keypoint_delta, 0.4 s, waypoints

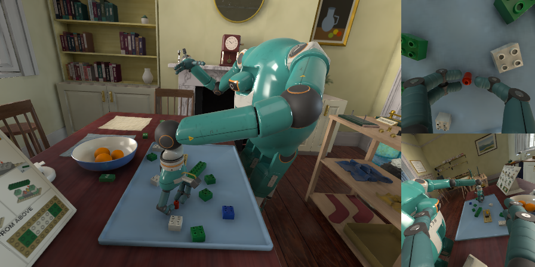R -55 52 1073, 13 11 -98, -95 28 -10, 126, tips 0 -75 146, 12 74 147, -12 74 147. L -52 410 449, 5 99 9, -53 11 -84, 20, tips 0 19 129, 12 -18 131, -12 -18 131. Base. Camera 427, 2 37 93, 100 -5 0

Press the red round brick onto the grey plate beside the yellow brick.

R499500500502499501502500499 L500502501506498507495501489t500496500i500508500m500508500 B500500500
